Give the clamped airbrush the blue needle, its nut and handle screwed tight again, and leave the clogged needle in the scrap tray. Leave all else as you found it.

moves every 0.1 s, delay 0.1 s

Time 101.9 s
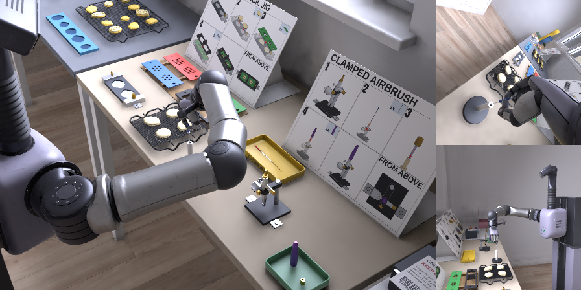C537 R480712547500600500447500585000t515531591i516545592m505537563r492534556e500667455

Rt500501498i500498498m500500499r500500499
Rm500500498r500500498
Rt500502498i501497498m500500497r500500497
Rm500500497
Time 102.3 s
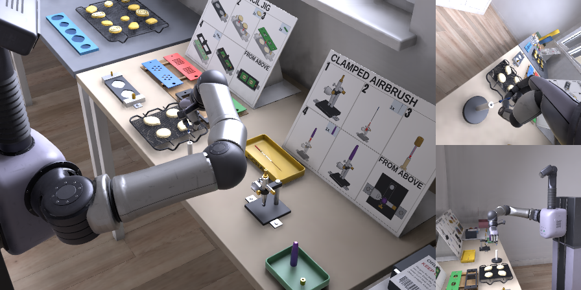C537 R480712547500600500447500585000t515531590i516544591m505537561r492534554e500667455

R498498500t500502500r500500498
R498493500i500498500m500500498r500501498
R498485500
R499472500
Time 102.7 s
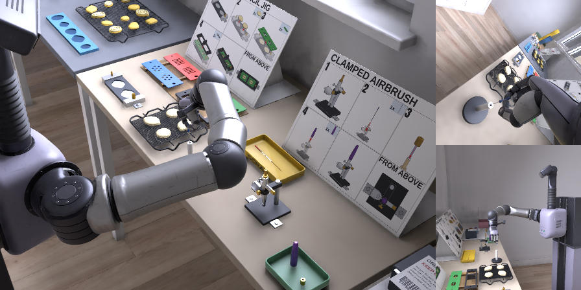C537 R480710547500600500447500585000t514531590i516544592m505537558r492535551e500666455

R499461500
R499453500e496484501
R499449500
R500444499
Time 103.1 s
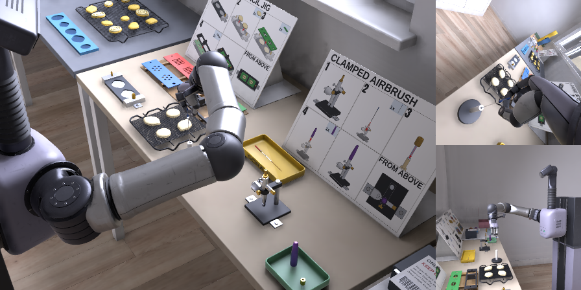C537 R480696547500600500447500585000t514531590i516543592m505537558r492535551e499661456

R502442497500502500500
R509449489501508500500
R517461481502515500500
R524477474502520500500e504492466
